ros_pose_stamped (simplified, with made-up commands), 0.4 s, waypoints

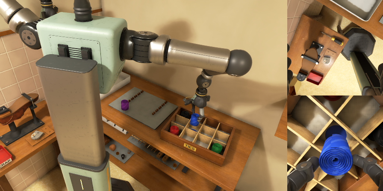R 285 -515 151, -1 -1 -100, 89 45 -2, 46, tips 0 -32 146, 23 104 128, 0 32 147, -23 104 128. L 372 371 507, 0 0 -100, 0 -100 0, 126, tips 0 76 145, 23 -74 147, 0 -74 147, -23 -74 147. Base. Camera -703 -396 951, 80 16 -58, 22 -97 4
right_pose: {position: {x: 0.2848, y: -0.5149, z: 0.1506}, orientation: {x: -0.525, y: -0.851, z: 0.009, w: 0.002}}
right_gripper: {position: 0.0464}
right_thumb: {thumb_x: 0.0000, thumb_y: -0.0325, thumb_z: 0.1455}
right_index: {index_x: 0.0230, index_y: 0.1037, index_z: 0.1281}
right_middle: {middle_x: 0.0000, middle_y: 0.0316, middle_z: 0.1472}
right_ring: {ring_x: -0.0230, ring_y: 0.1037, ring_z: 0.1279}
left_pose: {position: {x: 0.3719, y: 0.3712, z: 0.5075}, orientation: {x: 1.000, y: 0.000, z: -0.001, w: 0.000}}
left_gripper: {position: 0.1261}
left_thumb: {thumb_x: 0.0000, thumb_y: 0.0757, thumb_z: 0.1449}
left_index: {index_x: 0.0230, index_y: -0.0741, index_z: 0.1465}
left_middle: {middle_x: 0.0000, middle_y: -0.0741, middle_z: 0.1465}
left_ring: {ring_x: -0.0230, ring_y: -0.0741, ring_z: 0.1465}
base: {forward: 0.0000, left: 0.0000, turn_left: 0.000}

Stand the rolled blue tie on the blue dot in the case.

right_pose: {position: {x: 0.2854, y: -0.5174, z: 0.1424}, orientation: {x: -0.525, y: -0.851, z: 0.010, w: 0.001}}
right_gripper: {position: 0.0314}
right_thumb: {thumb_x: 0.0000, thumb_y: -0.0239, thumb_z: 0.1437}
right_middle: {middle_x: 0.0000, middle_y: 0.0176, middle_z: 0.1442}
right_ring: {ring_x: -0.0230, ring_y: 0.1038, ring_z: 0.1279}
left_pose: {position: {x: 0.3726, y: 0.3719, z: 0.5071}, orientation: {x: 1.000, y: 0.000, z: -0.001, w: 0.000}}
base: {forward: 0.0000, left: -0.0001, turn_left: 0.000}
